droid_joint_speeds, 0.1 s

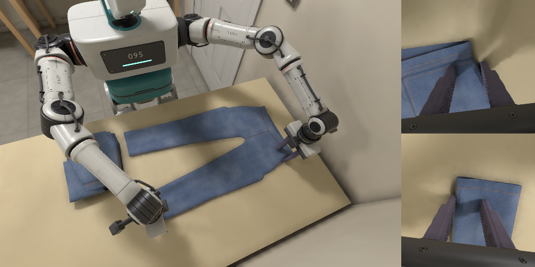R joints 100 0 -118 34 -61 83 -60, 623 -89 795, 0 0 -100, -100 0 0, 42. L joints -67 144 30 47 137 -74 84, 581 460 795, 0 0 -100, 100 0 0, 44. Torso joints 210. Base. Camera 704 -29 1521, -40 24 -89, 37 93 9

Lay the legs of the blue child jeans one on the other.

[0.00, 0.00, 0.00, 0.00, 0.00, 0.00, 0.00, 0.65, 0.00, 0.00, 0.00, 0.00, 0.00, 0.00, 0.00, 0.66, 0.000, 0.000, 0.000, 0.00]
